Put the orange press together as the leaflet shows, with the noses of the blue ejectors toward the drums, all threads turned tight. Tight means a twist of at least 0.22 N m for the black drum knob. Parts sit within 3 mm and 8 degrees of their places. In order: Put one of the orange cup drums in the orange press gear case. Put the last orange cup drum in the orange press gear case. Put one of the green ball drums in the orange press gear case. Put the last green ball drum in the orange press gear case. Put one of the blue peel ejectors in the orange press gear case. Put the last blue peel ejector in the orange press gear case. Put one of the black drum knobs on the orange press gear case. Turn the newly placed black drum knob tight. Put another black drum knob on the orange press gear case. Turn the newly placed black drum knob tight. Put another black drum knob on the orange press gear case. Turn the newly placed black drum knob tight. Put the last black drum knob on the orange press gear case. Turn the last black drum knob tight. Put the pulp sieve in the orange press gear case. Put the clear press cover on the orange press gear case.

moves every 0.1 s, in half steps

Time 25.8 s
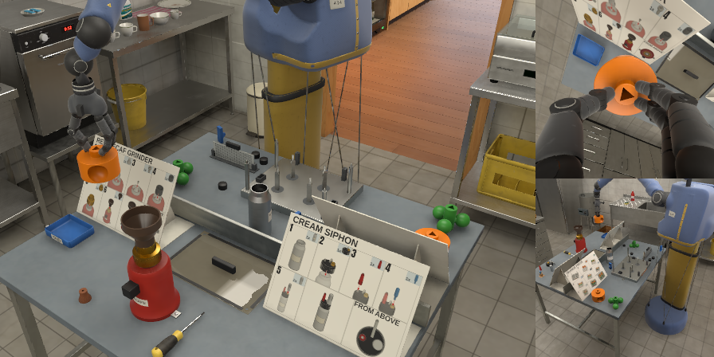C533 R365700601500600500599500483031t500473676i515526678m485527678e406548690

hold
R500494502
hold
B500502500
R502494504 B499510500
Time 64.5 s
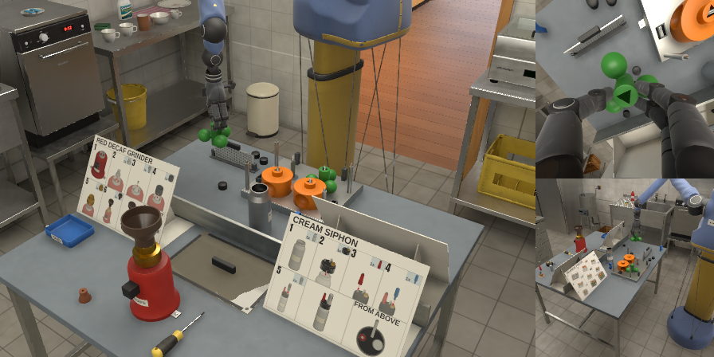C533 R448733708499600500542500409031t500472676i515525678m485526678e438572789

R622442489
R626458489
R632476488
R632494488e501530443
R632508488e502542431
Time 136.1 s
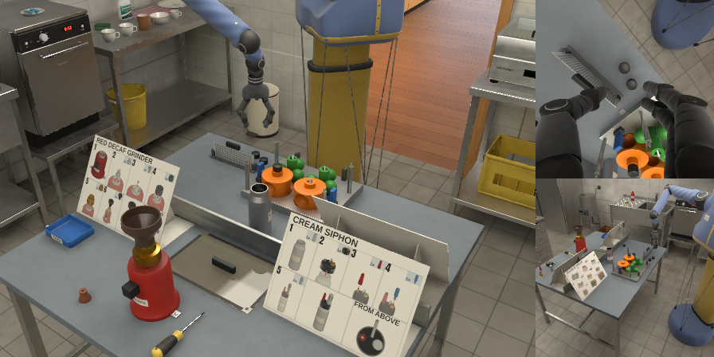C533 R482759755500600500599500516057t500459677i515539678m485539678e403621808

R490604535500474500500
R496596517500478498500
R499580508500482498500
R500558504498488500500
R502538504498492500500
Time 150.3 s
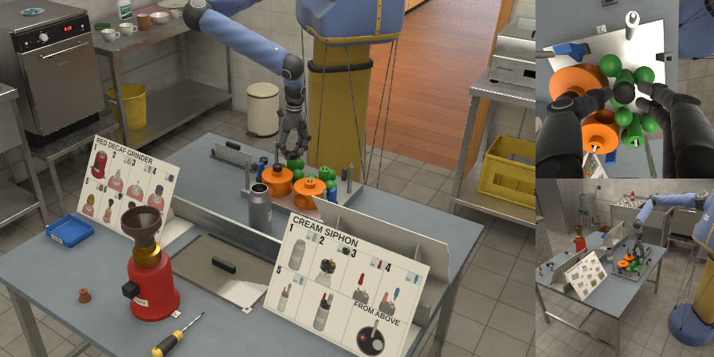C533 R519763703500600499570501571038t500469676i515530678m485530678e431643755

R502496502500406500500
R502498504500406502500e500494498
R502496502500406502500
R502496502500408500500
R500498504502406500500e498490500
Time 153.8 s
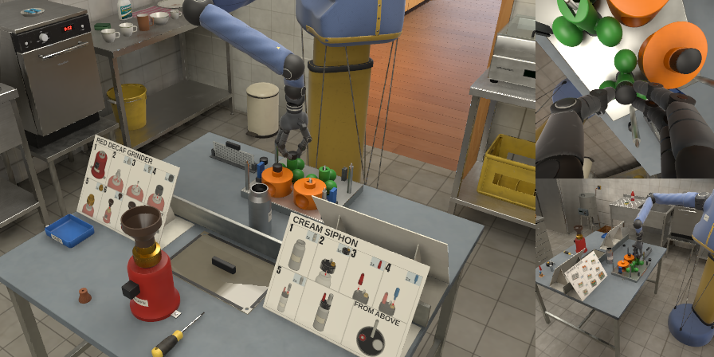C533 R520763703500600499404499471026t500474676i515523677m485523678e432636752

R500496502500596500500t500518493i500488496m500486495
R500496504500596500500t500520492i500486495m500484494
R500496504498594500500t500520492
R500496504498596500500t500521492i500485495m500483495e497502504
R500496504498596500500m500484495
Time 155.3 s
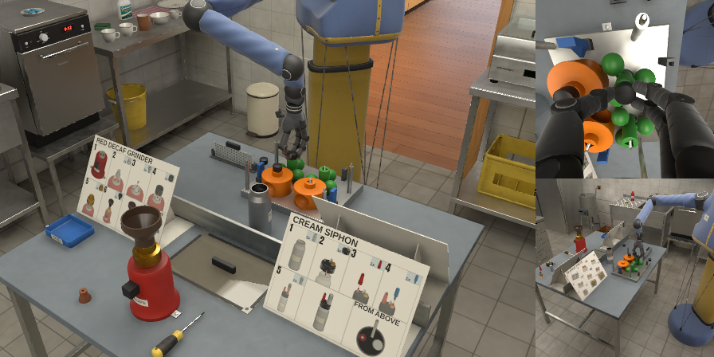C533 R519763703499600499575501566025t500474676i515521677m485521677e431643755

R504496503498594498500
R504496503498596498500i500490496
R504496503500596500500
R504496503500596500500e502506500
R504496503498596500500
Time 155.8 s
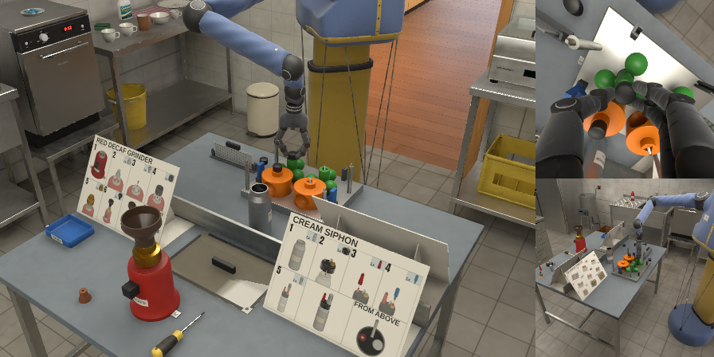C533 R519763703499600499598500482025t500474676i515521677m485521678e431644755

R504496503498596500500
R504496503500594498500
R504496503500594498500e498506504
R504496502498596500500
R504496502498596500500
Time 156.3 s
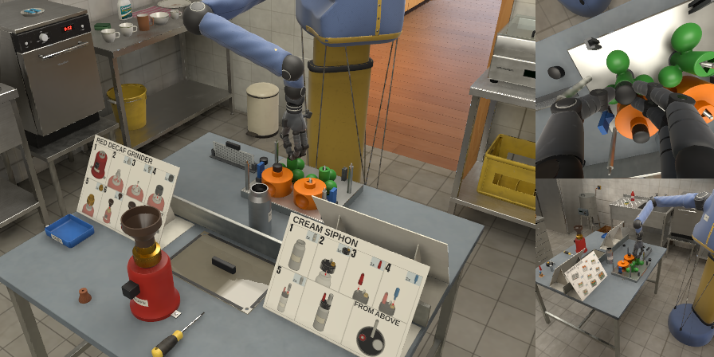C533 R519763703499600499547499412025t500474676i515522677m485522678e431646756

R504496502498596500500e497504504
R504496502498596498500
R502496502498592498500
R502496502500562500500
R502496502500526500500
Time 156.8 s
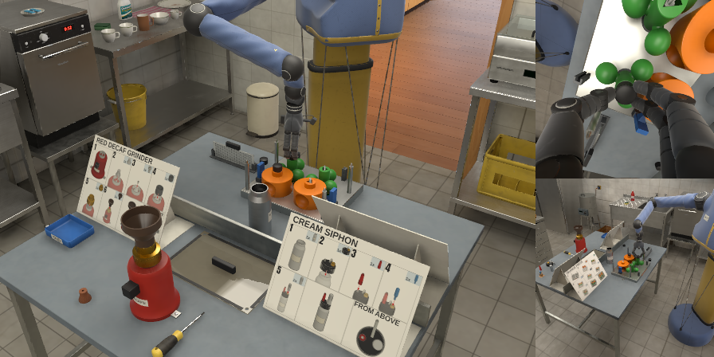C533 R519763703499600499476499403025t500475676i515522677m485522678e431648757

Rt500517494
Rt500515494i500490497m500488496
Rt500511496i500494498m500492497
Rt500505499i500497499m500496499
R502496502500498500500t500499500i500501500m500501500
R502496502500492500500t500498500i500502500m500502500
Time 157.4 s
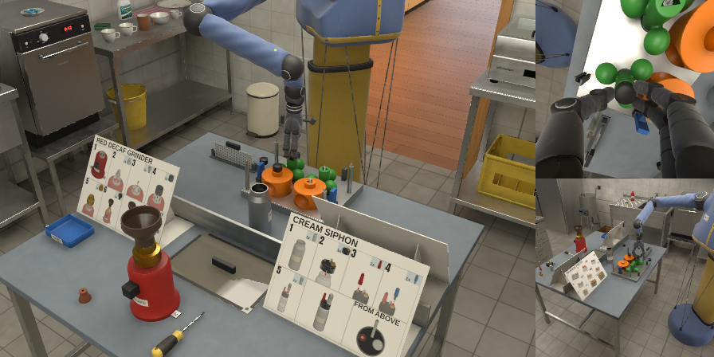C533 R519763703500600499477499403028t500473676i515524677m485523678e431648757

R502496502500484500500t500497500i500503500m500503500
R502496502500458500500t500497500i500504500m500504500e500492498
R502498502500426502500t500497500
R500498504500410502500t500499500m500504500
R500496502502406500500i500502500
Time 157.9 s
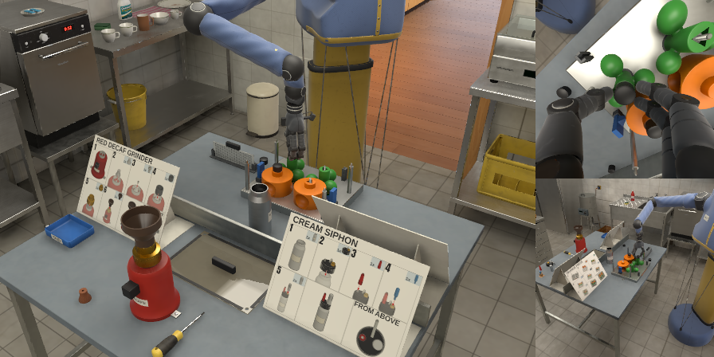C533 R519763703500600499534499406036t500469677i515528678m485528678e431647756

R500496502502406500500e500490498
R502496502500406502500
R502498504500406502500t500499500i500501500
R502498504502406500500
R502496502502406500500e498494500
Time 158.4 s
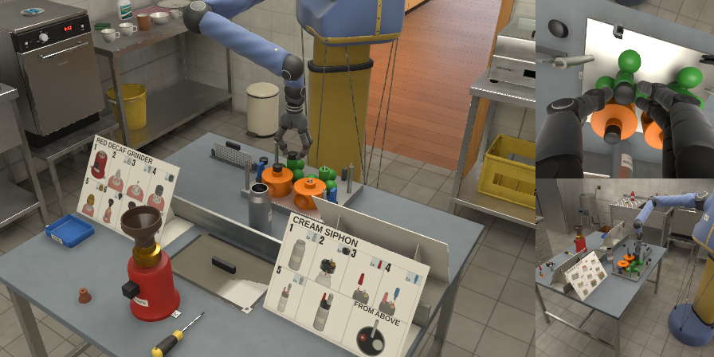C533 R519763703500600499595500468038t500469677i515529678m485529678e431645756

R502496502500406500500
R502496502500406500500
R500498504500406502500e500492498
R502498504500406502500
R502496502500406502500
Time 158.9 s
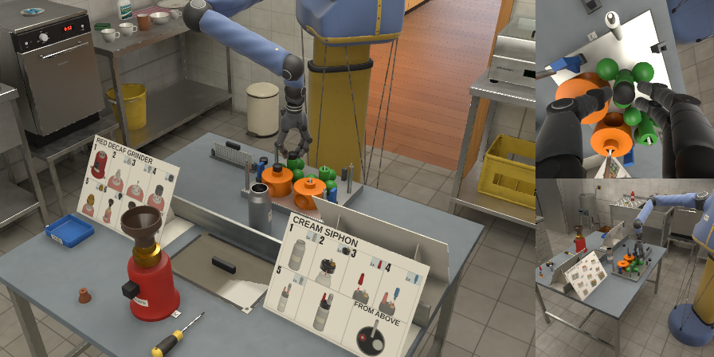C533 R519763703499600499589501546038t500468677i515529678m485529678e431643755

R502496502502406500500e500492498
R502496502502406500500
R500498502500406500500
R502496502500406500500
R502496504500406502500e502490496
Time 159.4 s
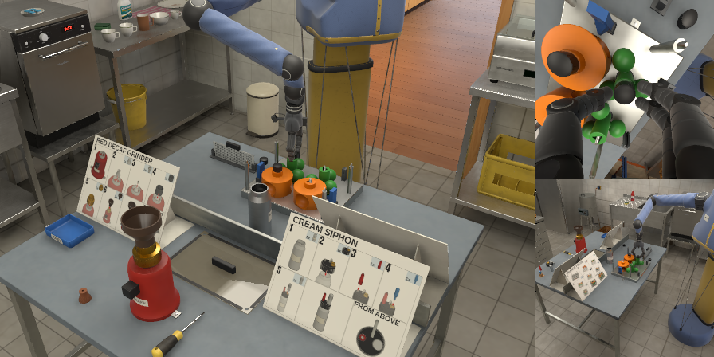C533 R519763703500600499520501598038t500468677i515529678m485529678e431642754

R502496504500406502500
R502498502500406500500
R500498502500406500500
R500496502500406502500e500492498
R502496504502406502500
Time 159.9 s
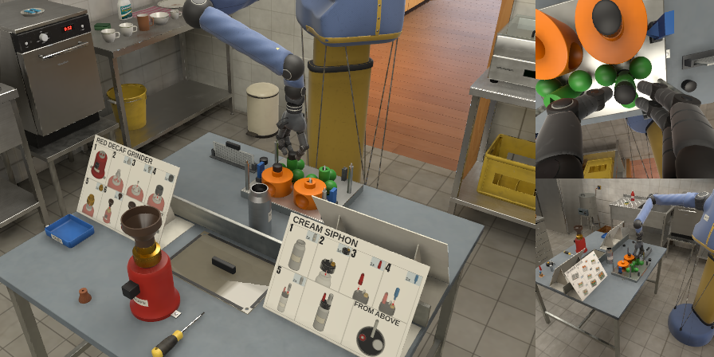C533 R519763703499600499436501577038t500468677i515529678m485529678e431639753

R502496502502406500500
R500498504500406500500
R500496504500406500500e498490500
R502496504502406500500
R504496502502406500500
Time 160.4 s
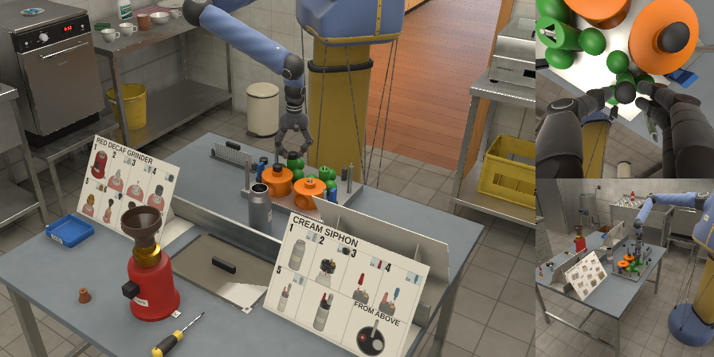C533 R519763703500600499400500498038t500468677i515529678m485529678e432637752

R502498502500406502500
R500496502500406502500e500492498
R500496502500430500500
R502496502500468500500
R502498504
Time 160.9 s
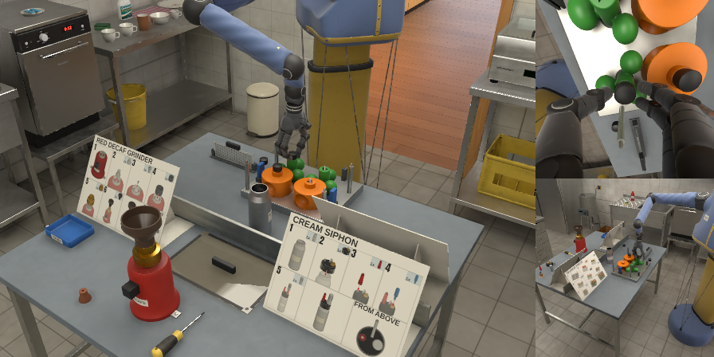C533 R519763703499600499423499436038t500468677i515529678m485529678e432636752

hold
Rt500501500m500499500
Rt500505500i500496500m500495500
R502496502500502500500
Rt500505500m500495500
R500498502500502500500t500499500i500496500m500495500
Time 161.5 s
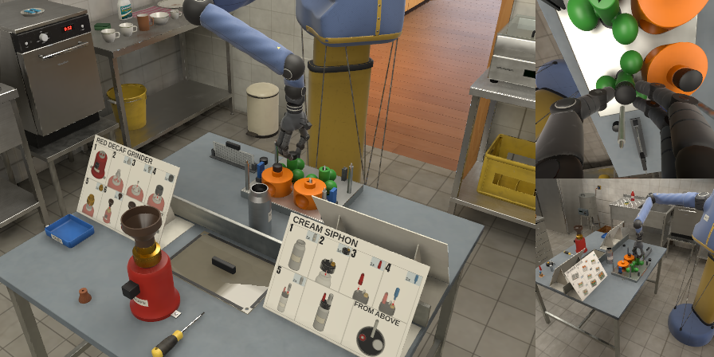C533 R520763703499600499422499437030t500473677i515526678m485525678e432636752

R500498502t500499500i500496501
R502496502500502500500m500500499
R502496504500526500500t500502499i500501500m500499499
R502498504498564500500t500509498i500496498m500494498
R502498504498588500500t500515496i500491497m500488497e497504504
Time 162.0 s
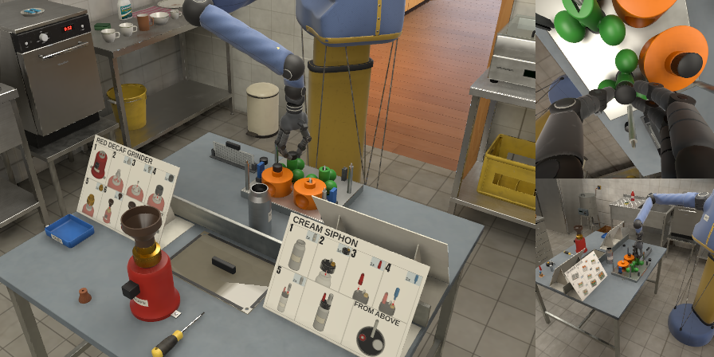C533 R519763703499600499407499465027t500473676i515523678m485523678e432637752

R502496502498596500500t500520493i500486495m500484495
R500496502498596500500t500521492i500484494m500483494
R500496502498596498500t500519492m500484494
R500496502500596498500t500519493i500486495m500485495e495502507
R500496502500596500500t500518493i500487495m500486495
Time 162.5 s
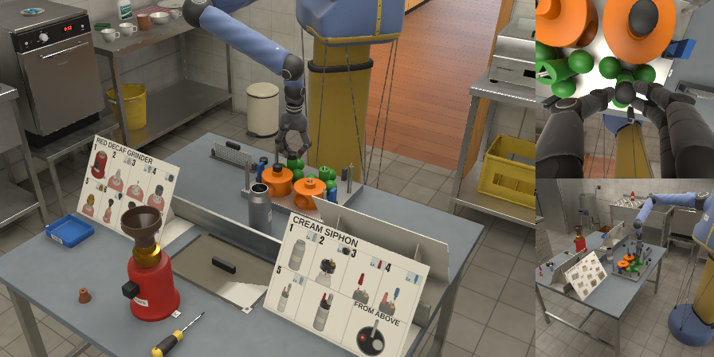C533 R520763703500600499415500552025t500474676i515522677m485521677e431638753

R502496504498594500500
R502496504498594500500
R500496504500596500500
R502496504500596500500e497506504
R502496504498596500500
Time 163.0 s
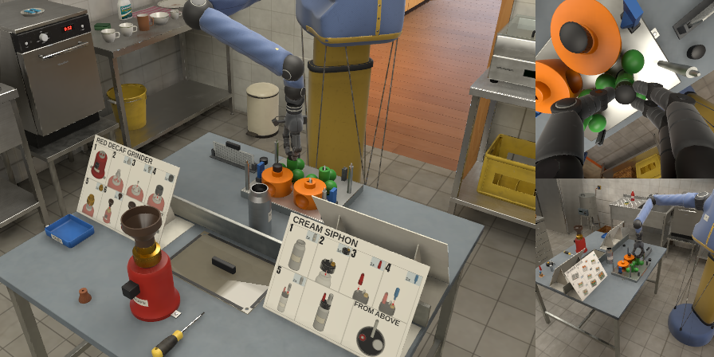C533 R519763703500600499487501599025t500474676i515522677m485521677e431640754

R502496504498596500500
R502496504498596500500e497504504
R502496504500594500500
R502496504500594500500
R502496504498596500500
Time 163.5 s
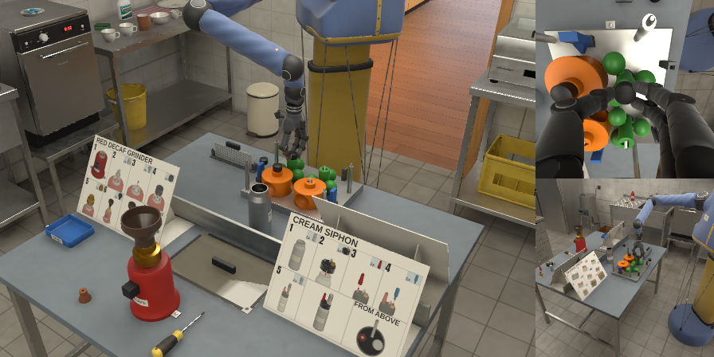C533 R519763703500600499570501571025t500474676i515522677m485521677e431642754

R502496504498596500500
R502496504498596500500e498502502
R504496503498596500500
R504496503500596500500
R504496503500596498500t500520492i500488496
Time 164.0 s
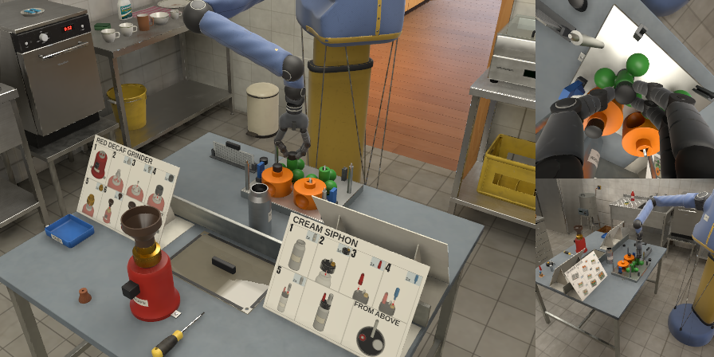C533 R519764703499600499599501489025t500474676i515522677m485521677e431644755

R504496503498596498500
R504496503498596500500e497504504
R504496503500596500500
R504496502500594500500
R504496502498594500500
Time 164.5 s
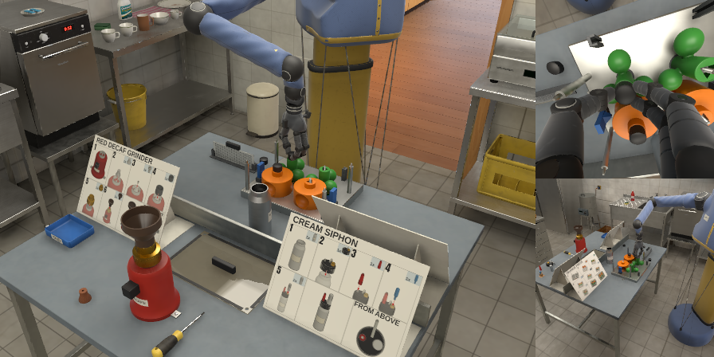C533 R519764703499600499553500415025t500474676i515522677m485521677e431646756

R504496502498596500500e497504504
R504496502498596498500
R504496502498594498500
R504496502498576500500
R502496502500540500500
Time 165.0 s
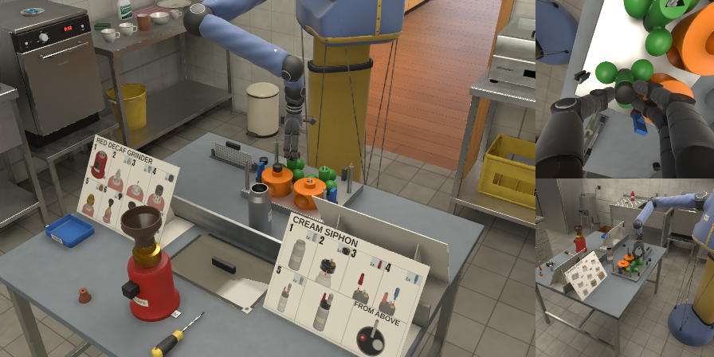C533 R519764703499600499480499402025t500474676i515522677m485521677e431648757

Ri500487496m500485495
hold
hold
Rt500511496i500493498m500491497
R502496500500498500500t500501500i500499500m500499500
R502496502500492500500t500499500i500501500m500501500
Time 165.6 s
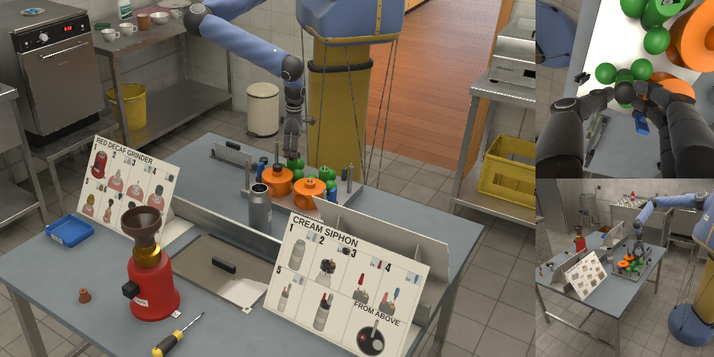C533 R519764703500600499476499403027t500473676i515523678m485522678e431648757

R502496502500480500500t500498500i500503500m500503500e500492498
R502496502500450500500t500497500i500504500m500504500
R502496502500420502500
R502498504500406502500
R502498504502406500500i500502500m500503500
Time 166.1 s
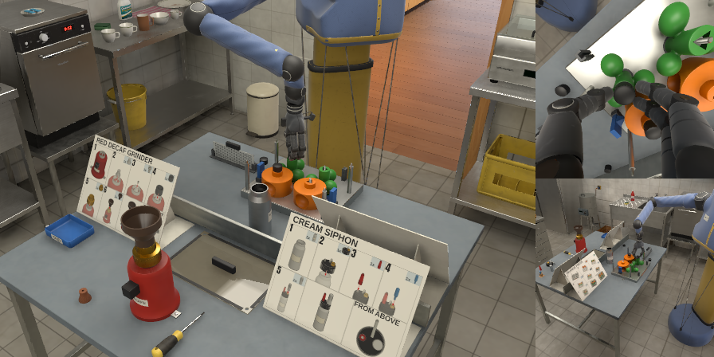C533 R520763703499600499529499404034t500470676i515527678m485526678e431647756

R500496504502406500500i500502500m500503500e500490498
R500496502500404500500i500502500m500503500
R502496502500406500500i500502500m500502500
R502498504500406502500t500499500
R502498502500406502500m500501500e502492496
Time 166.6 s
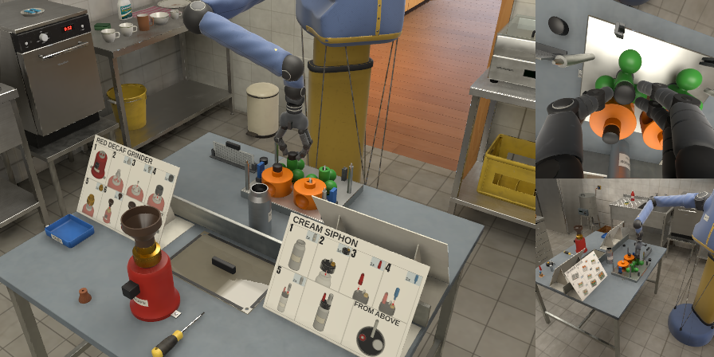C533 R519764703500600499596500471038t500469677i515529678m485529678e431645756

R502498502502404502500
R502496502502406500500
R500496504500406500500
R500496504500406500500e498490500
R502498504500406502500
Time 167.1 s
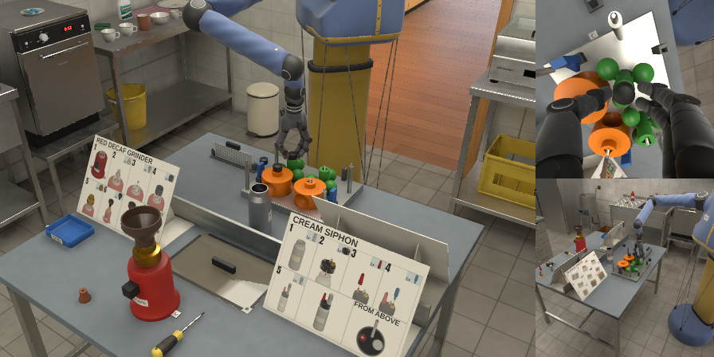C533 R519763703500600499583501556039t500469677i515530678m485530678e431643755

R502496502500406502500
R502498502502406502500
R502498502502406500500e498488498
R502496502500404500500
R500494502500406500500
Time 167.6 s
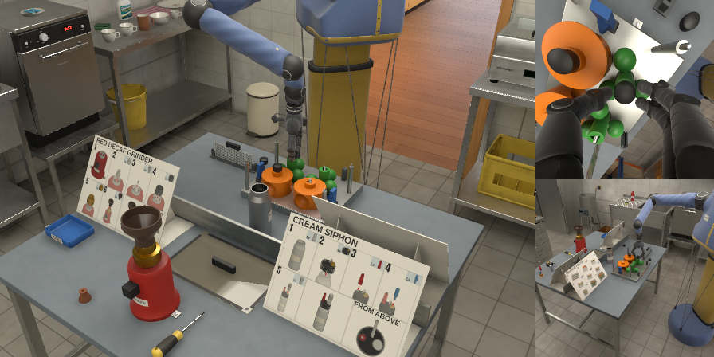C533 R520763703500600499516501599039t500469677i515530678m485530678e431641754

R500496504500406500500
R502498502500406500500
R502498502500406502500e502492496
R502496502500406502500
R502496502500406500500
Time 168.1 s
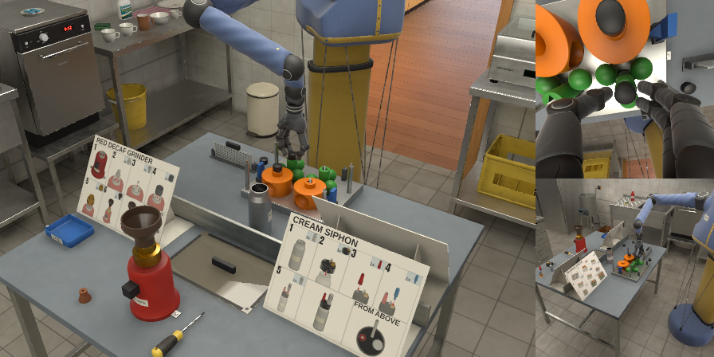C533 R519763703499600499433501575039t500469677i515530678m485530678e432639753

R500498504502406500500
R500496504502404502500e498490498
R502496504500406502500
R504496502500426500500
R502498504500466500500
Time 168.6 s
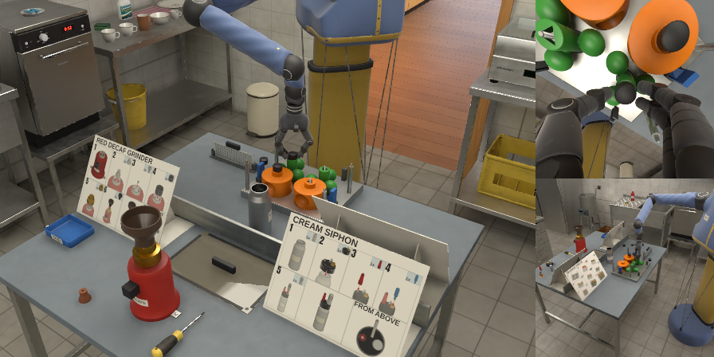C533 R520763703500600499400500498039t500469677i515530678m485530678e432638752

R500498502500492500500
hold
hold
R502496504t500508500i500492500m500492500
R502496504500502500500t500502500i500499500m500499500
Rt500509497i500493498m500493498
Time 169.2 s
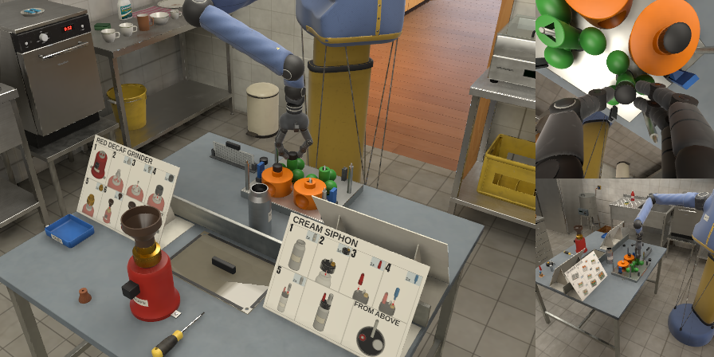C533 R519763703500600499400500497032t500472677i515527678m485527678e432638753

Rt500499500i500495500m500495500
R500496502500502500500i500496500m500496500
R500496502500508500500t500501500i500501500m500501500
R502498502500542500500t500511496i500496498m500496498
R502498504498576500500t500520493i500490496m500489496e500504502
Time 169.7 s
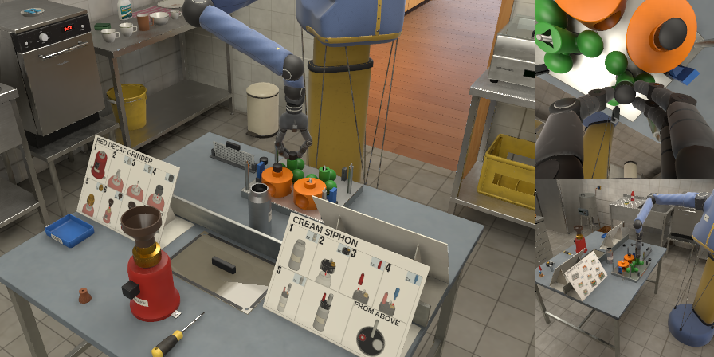C533 R519763703500600499400500505029t500472676i515524677m485524678e432638753

R502496502498592500500t500522491i500486495m500485495
R500496502498596500500t500520493m500487496
R500496502500598500500t500520492i500485495m500486495
R500496504500596500500m500486496e497506504
R500496504498596500500m500487496
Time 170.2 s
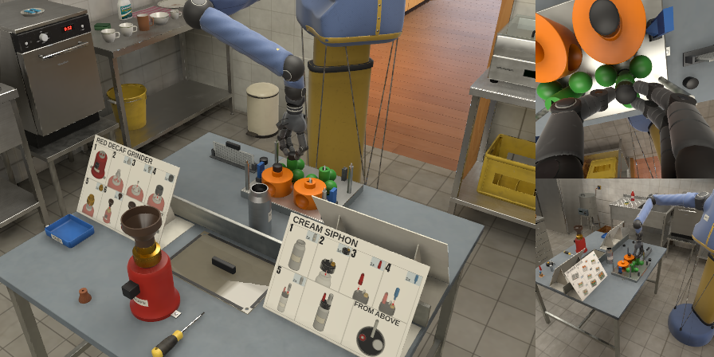C533 R520764703500600499447500584025t500475675i515523677m485521677e432640753

R500496504498598500500
R500496504498598500500
R500496504498596500500e497504504
R501496506500596500500
R503496506500596500500
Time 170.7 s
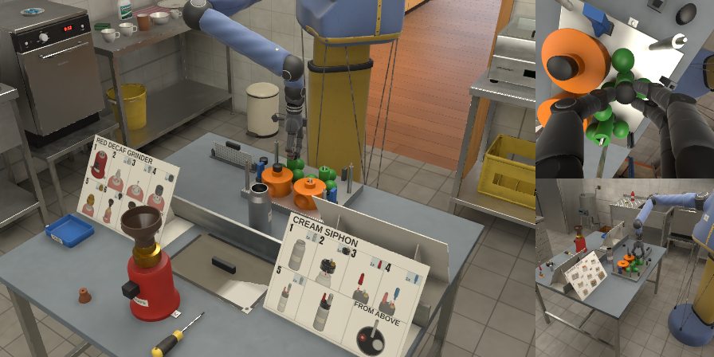C533 R519764702500600499535501594025t500475676i515522677m485521677e431642754

R503496506498596500500
R503496506498596500500e497502504
R503496506498596498500
R503496506500596500500
R503496506500592500500
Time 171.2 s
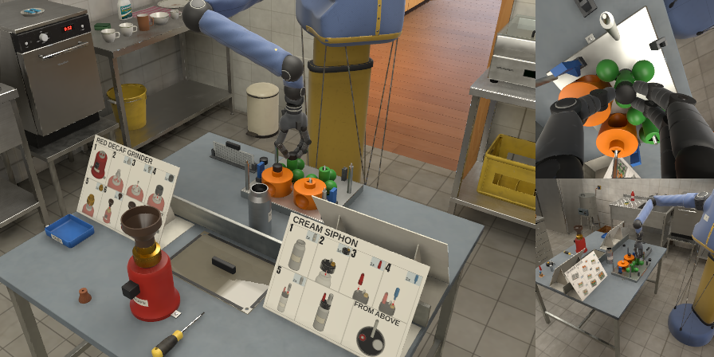C533 R519764703499600499595501530025t500475676i515522677m485521677e431643755

R504496503500576500500
R504496503498562500500
R504496503498556500500e498502502
R504496503500546500500
R504496503500526500500
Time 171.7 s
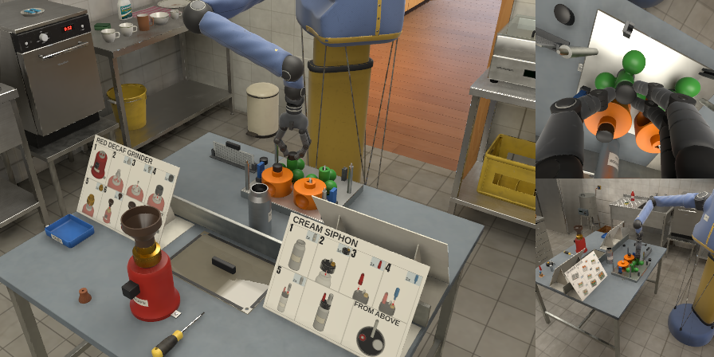C533 R519764703499600499596501472025t500475676i515522677m485521677e431645755

hold
R504496503500502500500
hold
hold
R504496503500520500500
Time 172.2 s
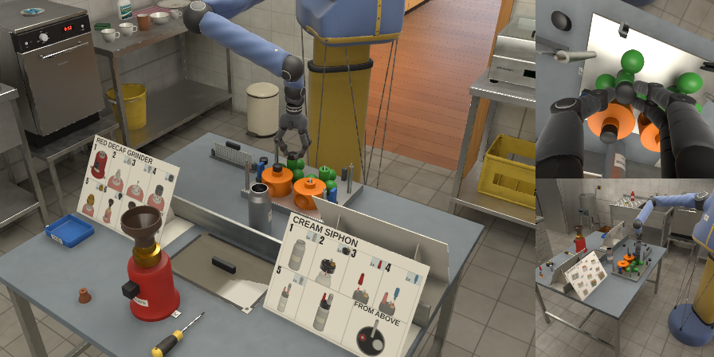C533 R519764703499600499595501468025t500475676i515522677m485522677e431645756

R504496503500540498500
R504496503498548498500
R504496503498548500500
R504496502500530500500
hold
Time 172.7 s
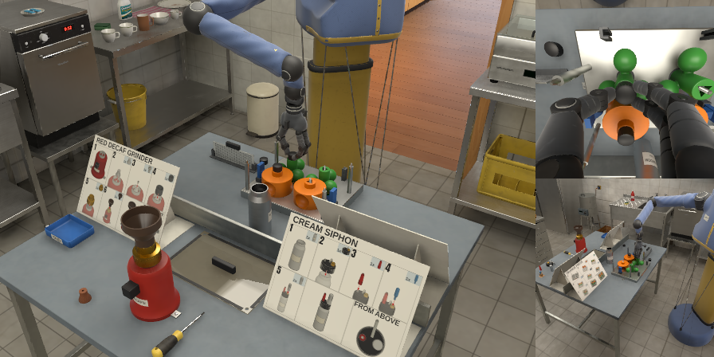C533 R519764703500600499577500436025t500475676i515522677m485522677e431646756

hold
R504496502500502500500t500516495i500490497m500490497
Rt500505498i500497499m500496499
Rt500499500i500501500m500501500
R504496502t500498500i500502500m500502500
Rt500498500i500504500m500503500
R502490502t500497500i500504500m500504500e500490498
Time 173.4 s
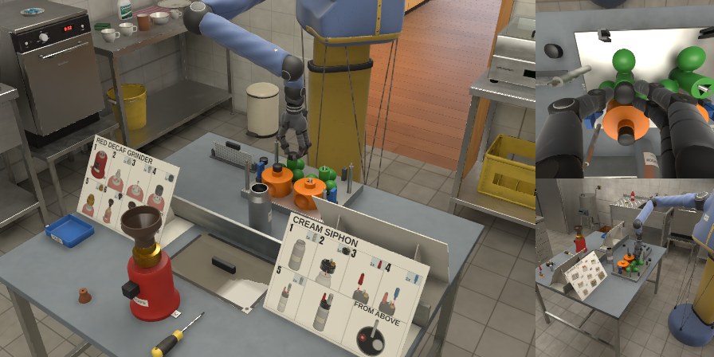C533 R519763703500600499576500436031t500471676i515525677m485525677e431646756

R502472504t500487500i500513501m500514500e496472497
R502454504498496500500t500486500i500513501m500514500e492462499
R495448513500474500500t500491500i500511501e487464508
R487450524502450500500t500498500e480468519
R478460537502438500500
